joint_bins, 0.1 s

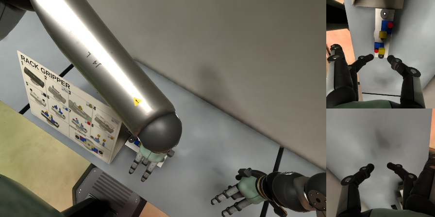R joints 115 77 -125 119 -79 0 -34, 403 -418 1003, -1 0 -100, -96 27 1, 30, tips 0 -25 145, 23 103 129, 0 23 147, -23 103 129. L joints 108 -10 -108 106 -64 14 24, 343 -114 1020, -4 1 -100, 100 -2 -4, 32, tips 0 25 144, 23 -92 138, 0 -24 146, -23 -91 138. Torso joints 828. Base. Camera 274 -121 1582, 37 10 -93, 51 -85 11

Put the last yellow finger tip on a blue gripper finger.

128 128 128 128 128 128 128 60 128 128 128 128 128 128 128 128 128 128 128 128 132 126 134 126 124 134 130 99 128 128 128 128 128 128 128 128 128 128 126 127 128 128 128 128
